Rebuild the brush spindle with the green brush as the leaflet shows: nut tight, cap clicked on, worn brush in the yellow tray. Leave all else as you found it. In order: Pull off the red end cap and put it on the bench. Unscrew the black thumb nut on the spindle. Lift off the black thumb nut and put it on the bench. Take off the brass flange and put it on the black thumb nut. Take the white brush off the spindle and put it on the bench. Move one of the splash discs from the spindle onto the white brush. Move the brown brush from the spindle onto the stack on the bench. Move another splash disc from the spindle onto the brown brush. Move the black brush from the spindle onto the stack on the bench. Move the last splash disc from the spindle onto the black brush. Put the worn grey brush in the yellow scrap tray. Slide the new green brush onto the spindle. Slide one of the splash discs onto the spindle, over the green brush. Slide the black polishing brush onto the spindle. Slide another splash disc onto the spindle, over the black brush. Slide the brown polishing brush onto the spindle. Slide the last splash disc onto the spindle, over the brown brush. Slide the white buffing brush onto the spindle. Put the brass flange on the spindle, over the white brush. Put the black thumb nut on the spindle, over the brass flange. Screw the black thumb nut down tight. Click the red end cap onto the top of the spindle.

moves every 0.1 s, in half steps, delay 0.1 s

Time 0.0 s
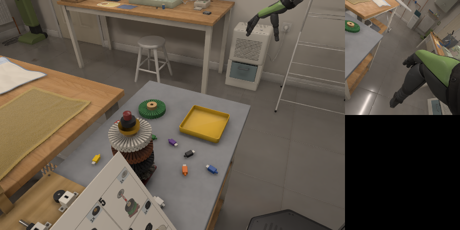C539 R598587489500600500416500554096t515488623i521606624m504606625r487607622e660478470

hold
B500500503
B500500512
B500500524
R496500499 B500500536
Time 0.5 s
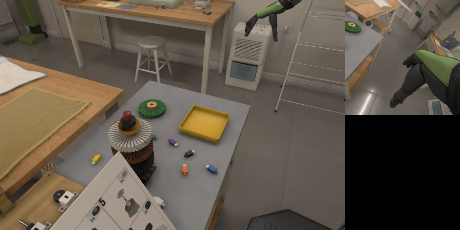C539 R593587488500600500414500551096t515488623i521606624m504606625r487607622e656478470

B500500546
R496500499 B500500556
B500500564
R499498497 B500500571
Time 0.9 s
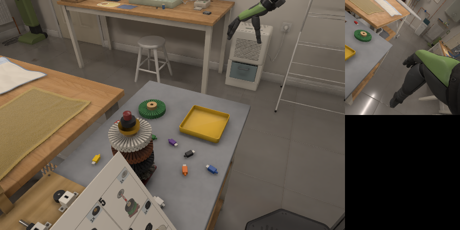C539 R570587479500600500407500537096t515488623i521606624m504606625r487607622e635478471

B500500575
B500500579
B500500580
B500500580
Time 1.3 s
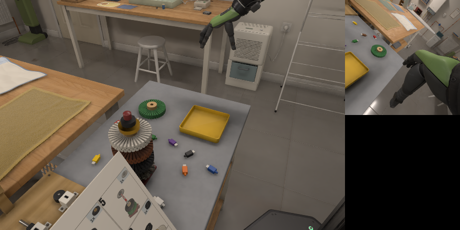C539 R544586462500600500402500518096t515488623i521606624m504606625r487607622e613478468

B500500577
B500500572
B500500567
B500500559
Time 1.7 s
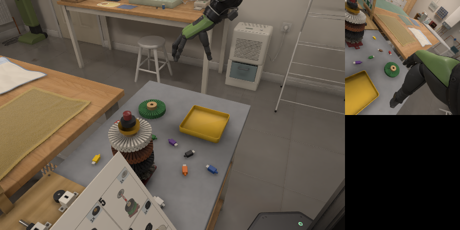C539 R518586434500600500400500493096t515488623i521606624m504606625r487607622e579478456

B500500550
B500500540
R501500503 B500500529
B500500517
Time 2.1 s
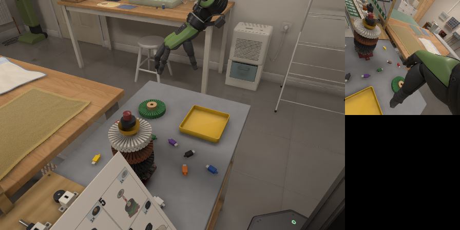C539 R508586419500600500402500482096t515488623i521606624m504606625r487607622e567478449

R501500503
hold
hold
hold
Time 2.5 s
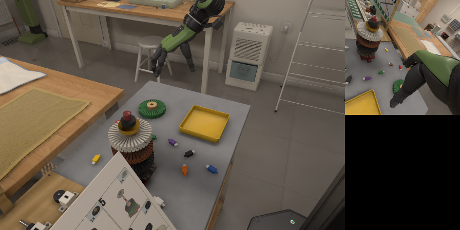C539 R507587417500600500402500480096t515488623i521606624m504606625r487607622e564478446

hold
hold
hold
Ri501500500r500487501
Ri502500500m501500500r500460494
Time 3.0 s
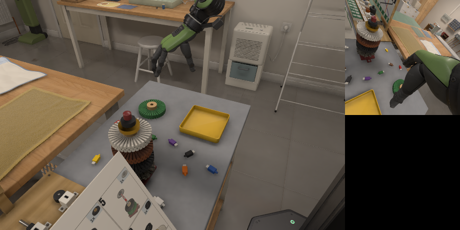C539 R507587417500600500402500480096t515488623i521606624m504606625r487607622e565478447

Ri502500500m502500500r502439468
Rm502500500r503450451
Rr503476453
hold
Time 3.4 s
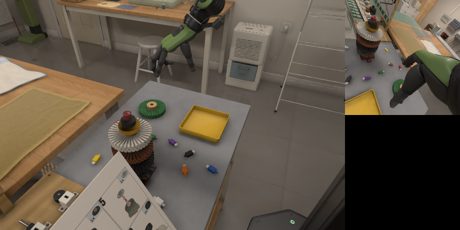C539 R507587417500600500402500480096t515488623i523605624m506606625r489544592e565478447

Rr500500491
Rt500501501i501497501m500498500r500500498
R492492510502502505500t500510501i500487501m500490500
R481482525504506514500t500512501i500485501m500488500
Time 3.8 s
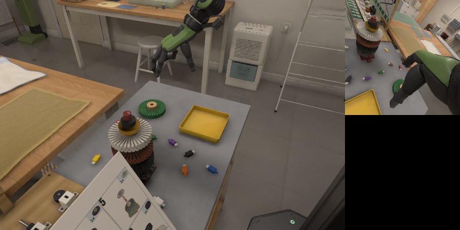C539 R507587418500600500402500480096t515488623i523605624m506606625r490540567e565478447

R471468547507510524500t500515501i500489500m500488500
R461458567510514531500t500513500i500490500m500488500
R460450588514522537500t500513500i500489500m500488500
R464448602517530542500t500506500m500489500
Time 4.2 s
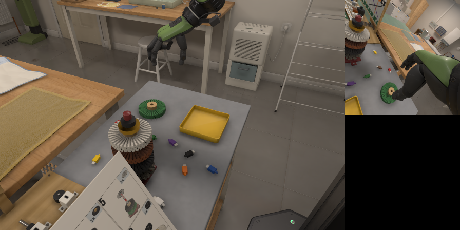C539 R498579429481598507402482488066t515507624i523586626m506589625r490540567e578485456

R477460600516536538500t500505500m500495500
R489478592516540531500t500501500i500499500m500499500
R495496568514538522500t500510499i500495499m500496499r500501498
R497512537507532511500t500502500i500498500m500498500r500500499
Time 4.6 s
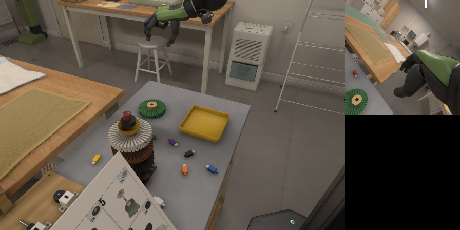C539 R493572449463590523409460507053t515512624i523580626m506581625r490540567e593503462

R494526511503528503500t500510499i500495499m500494499r500500498
R491536488499526497500t500497500i500502500m500501500r500500501
R484544456493522491500m500501500
R477548422488516485500
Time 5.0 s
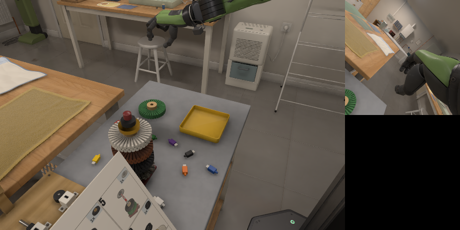C539 R493578452467588534414457528044t515518624i523577625m506578625r490540565e599541450

R470542394484508479500
R468530380484500479500
R468518374483492481500
R469506372485486482500
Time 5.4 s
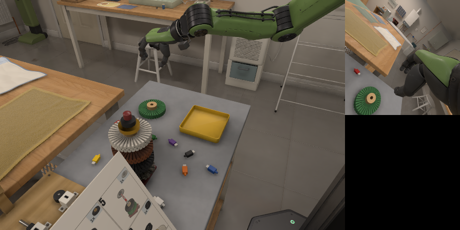C539 R487587429482595524410474536049t515515624i523579625m506579625r490540566e587562426

R471494371486482485500
R473486372486480486500
R475478372488478487500
R478470371487476489500
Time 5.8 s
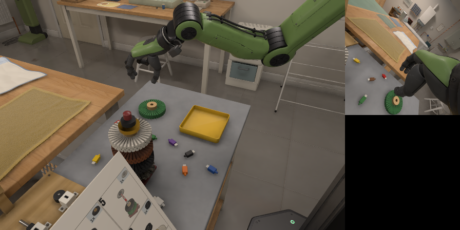C539 R481585401490599513404487525049t515514624i523579625m506579625r490540566e575567404

R482462373488474492500
R485456376490472492500
R489456388492474493500
R494460404493478495500
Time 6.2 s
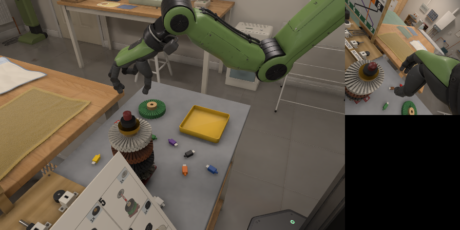C539 R478578378495600505401494509049t515514624i523579625m506579625r490540566e568566390

R497466425494482498500
R499472442496486499500
R500482464496492499500
R499492485498496499500
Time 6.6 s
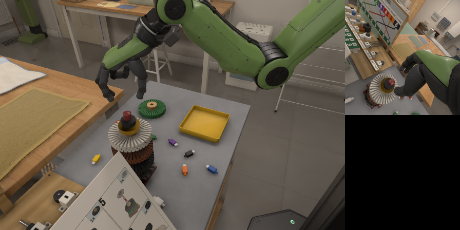C539 R478571361497600501400497495049t515514624i523579625m506579625r490540566e563563378

hold
hold
R500502500t500501500
R500514500t500505500i500495500m500496500
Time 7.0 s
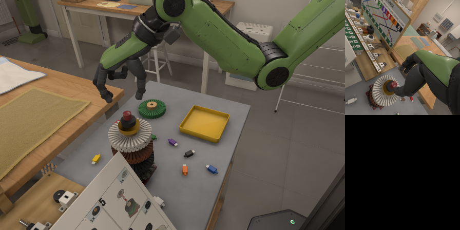C539 R477570359497600500400497493049t515514624i523579625m506579625r490540566e562562377

R499526502500502500500
R499532504t500505500m500496500
R498530506t500504500i500496500m500496500
R497528503i500496500m500496500
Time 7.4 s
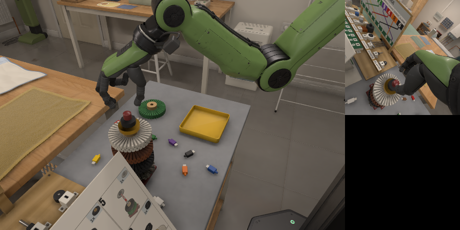C539 R477575360497600500400497494040t515520624i523574625m506575625r490540566e564564377

R499528502t500503500i500496500m500496500
R500526500t500503500i500496500m500496500
R500522500t500503500i500496500m500496500
R500520500t500503500i500496500m500496500
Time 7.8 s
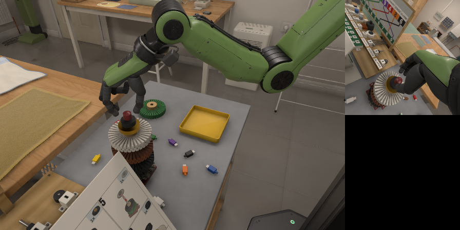C539 R477581360497600500400497494031t515523624i523569625m506570625r490540566e566565378

R500518500t500503500i500496500m500496500
Rt500503500i500496500m500496500
Rt500503500i500496500m500496500
Rt499504500i500496500m500496500
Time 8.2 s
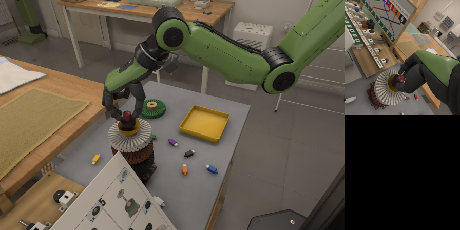C539 R477584360497600500400497494023t516526624i523564625m506565625r490540566e567566378

Ri500496500m500496500
Rt500504500i500496500m500496500
Rt500499500i500496500m500496500
Ri500496500m500496500
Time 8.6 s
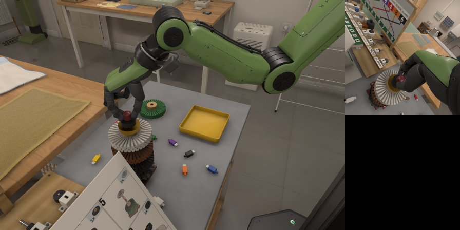C539 R477584360497600500400497494015t515529624i523559625m506560625r490540566e567566378

Ri500501500m500495500
Rt501508499i499497499m500498499r500500499
Rt502519495i499492497m500494496r500500497
R503496499t502522493i498490496m500493495
R500484500t501519494m500492496r500500497
R498470499t501520493i498489496m499490495r500500497
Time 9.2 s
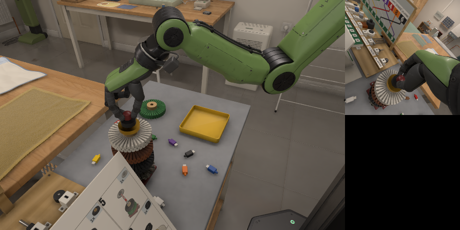C539 R477584360498600500400498494011t516531624i524557625m506558625r490540564e567566378

R500458500500502500500t502522492i498488496m499489495
R501460504t503525490i498487495m499488494r500500497
R499478521500508500500t502518494i498490496m500491496r500500497
R500500542500516500500
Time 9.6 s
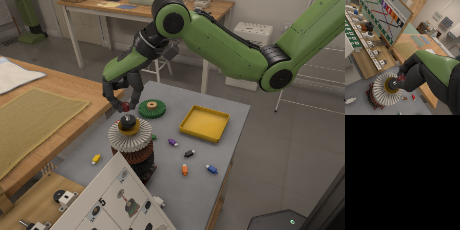C539 R477576361497600500400497496010t515532624i524557625m505557624r490540560e564564379

R500526566500524500500r500501497
R498546582500528500500
R498560595500530500500
R499568599500532500500r500501499
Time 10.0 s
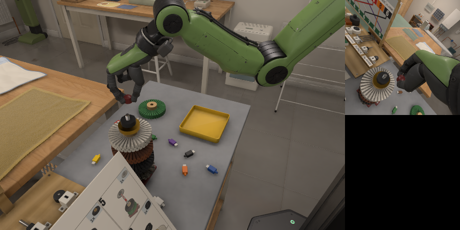C539 R476582375497600500401497514010t515532624i524557625m506557625r490541557e567566390

R500570602500532500500
R500572602500530500500r499502499
R499574593500526500500t503521493i497489496m500490496
R500578585500520500500t503524491i497487495m499489495
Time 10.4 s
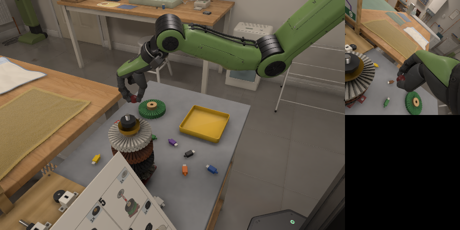C539 R476596394498600500406498533010t515532624i524557625m506557625r490543556e571566399

R501580570502514501500t503526490i497486495m499487494
R501582558502508501500i497486494
R500586542i497486494
R499584532m500488494
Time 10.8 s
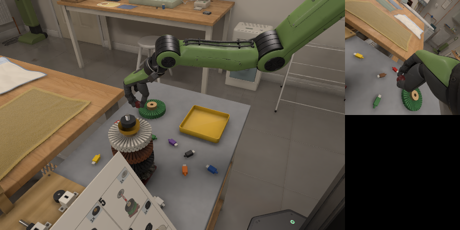C539 R476616410498600501410498544010t515532624i523556625m505557625r489544555e573566404

R501580522499496502500
R502576513501494503500
R500568506502492501500
R499558502500492500500
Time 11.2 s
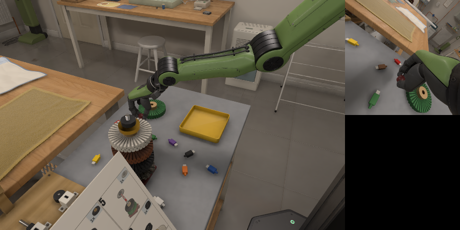C539 R476631414498600501409498542010t515532624i524556625m506557625r489544555e571565403

R500542500
R502524501500498500500
R501508503t503524491i497488495m499490495
Rt503519494i498490496m500492496
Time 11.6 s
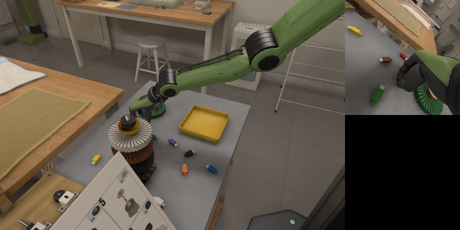C539 R476641414498600501408498538010t515532624i524556625m506557625r489544555e567563400

hold
R500500500
Rt502514495i498492497m499494497
Rt501505499i499498499m499498499
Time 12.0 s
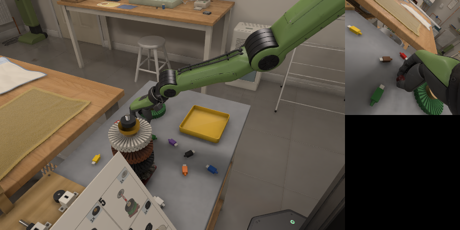C539 R476641415498600501408498538010t515531624i524556625m507557625r489544555e567563400

R500498500t500499500i500501500m500501500
Rt500498500i500502500m500502500
R500496500t500497500i500503500m500503500
R500486500t500496500i500504500m500504500
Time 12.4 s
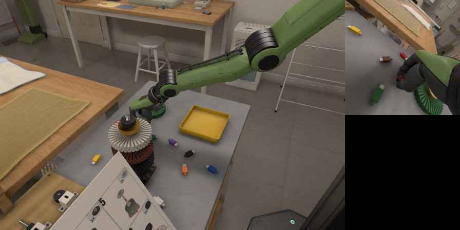C539 R476640415498600501408498538014t515529624i524558625m506559625r489544555e567563400

R500472500500502500500t500490500i500514500m500514500r500498504
R501450498500506500500t500483500i500519500m500520500r500499505
R500430494500508500500t500478500i499523500m500525500r500499505
R500414481t500485500i499518500r501499506
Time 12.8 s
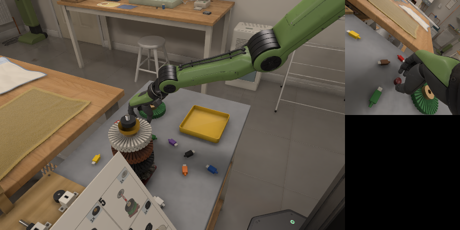C539 R476634414498600501409498540037t515520624i524572625m506572625r489542559e570565402

R501406468500502500500t500492500
R500404453500498500500i500504500r500499504
R501410439500492500500r500499502
R501416424500486500500
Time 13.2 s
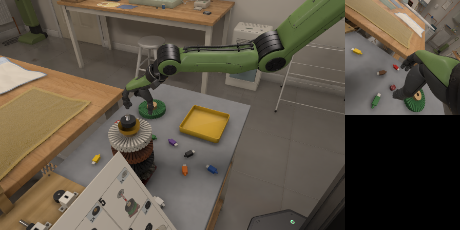C539 R476615409497600501409497542070t515504624i523589626m506589625r490541565e574566404

R501420413501480498500
R500424404501474498500
R502428399500472500500
R502430399498472499500
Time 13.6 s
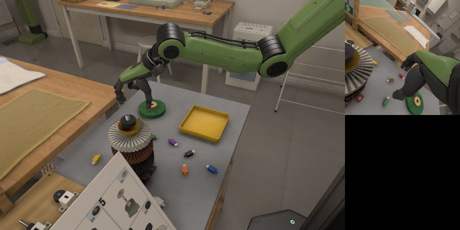C539 R477596389497600501404497526070t515504625i523589626m506589625r490540566e571567395

R501432403498470499500
R501438407500470500500
R503448414501472498500
R501466430501478498500
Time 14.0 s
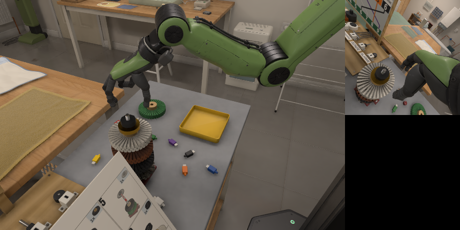C539 R477583371497600500400497508070t515504625i523589626m506589625r490540566e568567385

R501488449500484500500
R501520473500490500500
R500544489
R501550498
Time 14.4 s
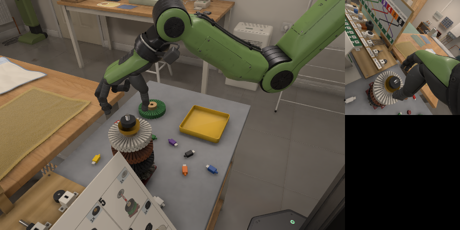C539 R477582360498600500400498494070t515504625i523589626m506589625r490540566e567566378

R501540498
R501520498
R501508498
R500502500500500500500
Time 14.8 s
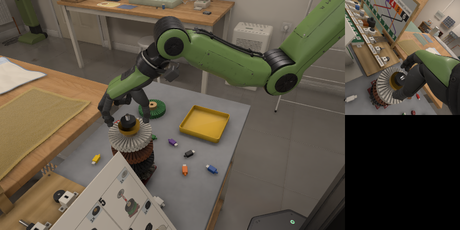C539 R477588360498600500400498494070t515504625i523589626m506589625r490540566e569568378

R500500500
hold
hold
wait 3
R473500510501504498500
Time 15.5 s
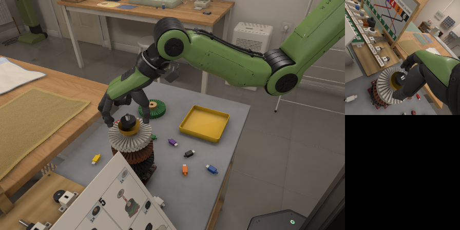C539 R477589360498600500400498494070t515504625i523589626m506589625r490540566e569568378

R449500518499508496500
R443500524499510496500
R452500521501508498500
R454498505499502502500t500509501
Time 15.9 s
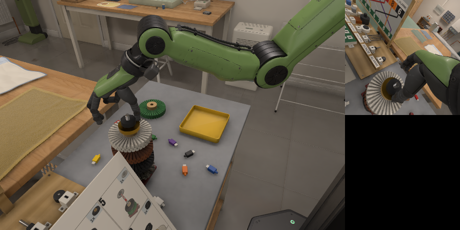C539 R469589364501600500400501499078t513496624i523589626m506589625r490540566e562563379

R456498480499496502500t504510501
R473498456499488502500t507511501
R493498447499486502500t511509501
R520500454500488500500t513502501
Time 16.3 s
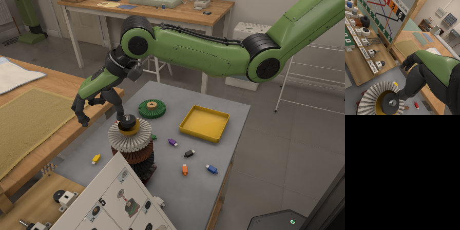C539 R461588357500600500400500493062t511512624i523589626m506589625r490540566e556557374

R539500474500492500500t510496500
R544498501499498502500t501495500
R540500525499506502500t497495500
R522502540500512500500t495495500
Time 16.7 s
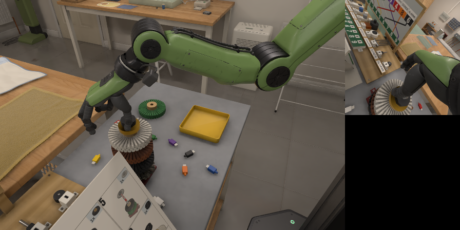C539 R470588356499600500400499491066t523508624i523589626m506589625r490540566e562563375

R504502548501516498500t491495500
R482502545501514498500t489498500
R461500531500508500500t488504500
R451500506500500500500t491508500
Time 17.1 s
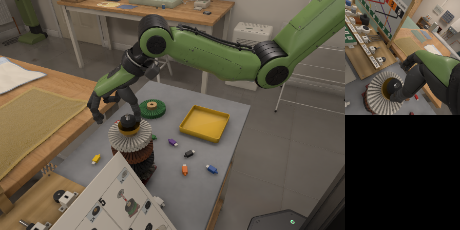C539 R468588364500600500400500500078t513496624i523589626m506589625r490540566e561561379

R454498480499494502500t497510500
R472498458499488502500t502510501
R495498447500486500500t507508501
R519500454500486500500t510503502
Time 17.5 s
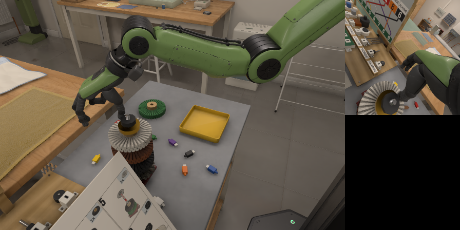C539 R462588360500600500400500495065t504509623i523589626m506589625r490540566e556558376

R537500468500490500500t511497501
R546502495500498500500t509492501
R543504522500506500500t506488500
R527504544500514500500t501487500
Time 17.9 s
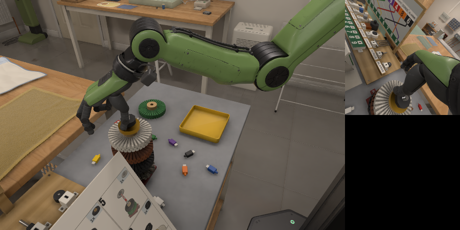C539 R469588355500600500400500490062t522512625i523589626m506589625r490540566e562562374

R507502553500516500500t496488499
R481502546500514500500t493492499
R461500531500508500500t492499500
R454498505500500500500t491505500
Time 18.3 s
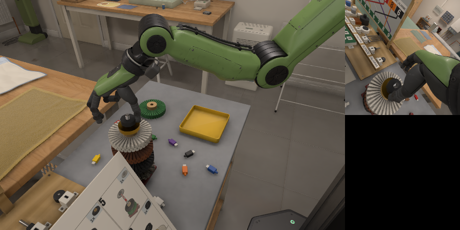C539 R469588364500600500400500500081t521494623i523589626m506589625r490540566e562563379

R452498479500494500500t493510501
R467500456499490502500t500511501
R490500445499486502500t508510501
R517500451500488500500t513507502
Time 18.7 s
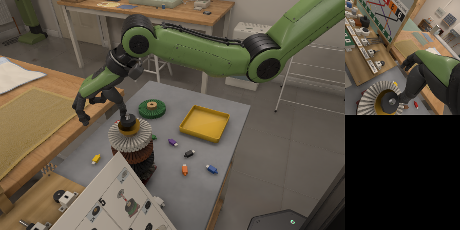C539 R462588358500600500400500492066t499508622i523589626m506589625r490540566e556557375

R537500467498492499500t515501502
R547502498500500500500t514493501
R544504524500506500500t509490500
R526504547500512500500t505489500
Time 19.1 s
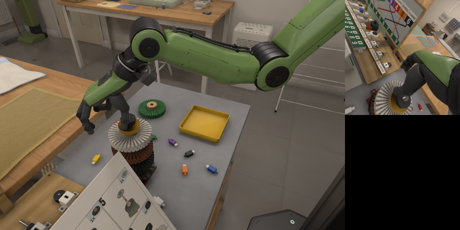C539 R470587355500600500400500490063t522511624i523589626m506589625r490540566e561562374

R505502553500516500500t498490500
R482502545500514500500t496493500
R462502529500510500500t490500500
R453500507500502500500t489506501
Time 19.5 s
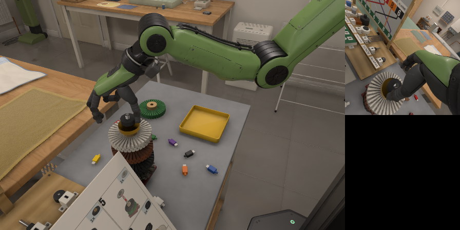C539 R470588363500600500400500500081t527493623i523589626m506589625r490540566e562563379

R448500484499494502500t489513501
R459500460499488502500t498516501
R483500445499486502500t508515501
R516500448499488502500t513510502
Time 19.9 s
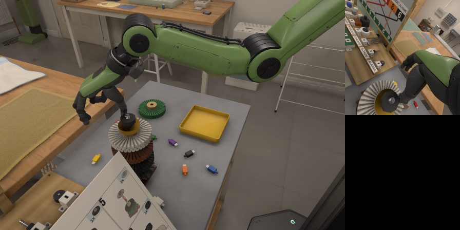C539 R462588360500600500400500494071t501504622i523589626m506589625r490540566e556557376

R540500465500492500500t514503502
R547500500500500500500t510496501
R542500525498506499500t507492500
R524502547500512500500t503490500
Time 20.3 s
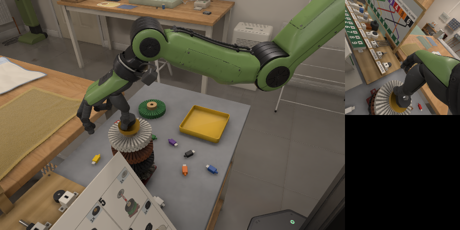C539 R469587354500600500401500490060t520515624i523589626m506589625r490540566e560561373

R503502552500516500500t497490500
R482502545500514500500t491492500
R463502532500510500500t488500501
R451500508500500500500t487506501
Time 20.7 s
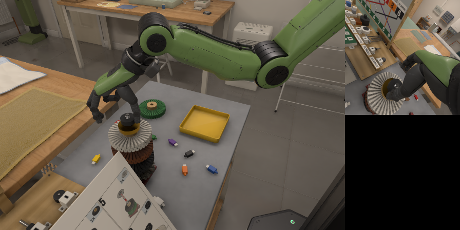C539 R469587364501600500400501501083t525492623i523589626m506589625r490540566e561561379

R446500485501494503500t488513501
R461502461499488502500t497516501
R488502445500486500500t506513501
R520500450500488500500t508505501
